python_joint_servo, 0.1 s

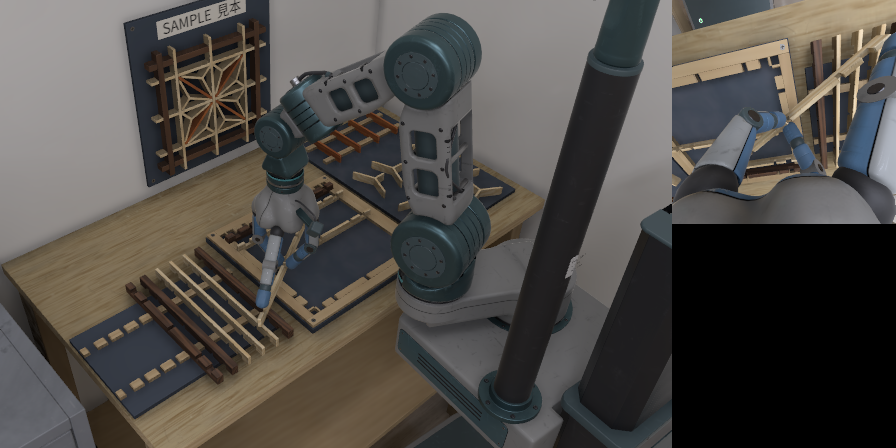R joints -67 47 3 133 -1 44 -19, 376 250 885, -2 1 -100, 77 63 -1, 1, tips 0 -9 157, 129 0 133, 0 11 158, -129 0 133. Torso joints 558. Base. Camera -408 785 1759, 59 -49 -64, -60 -80 5
arm.servo_j([-1.174, 0.823, 0.056, 2.328, -0.016, 0.772, -0.323])
arm.gripper.move(0.001)
arm.move_thumb(0.000, -0.009, 0.157)
arm.move_index(0.129, 0.000, 0.133)
arm.move_middle(0.000, 0.011, 0.158)
arm.move_ring(-0.129, 0.000, 0.133)
torso.move(0.558)
base.move(0.000, 0.000, 0.000)

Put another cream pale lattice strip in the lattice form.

arm.servo_j([-1.146, 0.970, -0.032, 2.434, -0.016, 0.742, -0.302])
arm.gripper.move(0.000)
arm.move_thumb(0.000, -0.004, 0.155)
arm.move_index(0.128, 0.000, 0.133)
arm.move_middle(0.000, 0.002, 0.154)
arm.move_ring(-0.128, 0.000, 0.133)
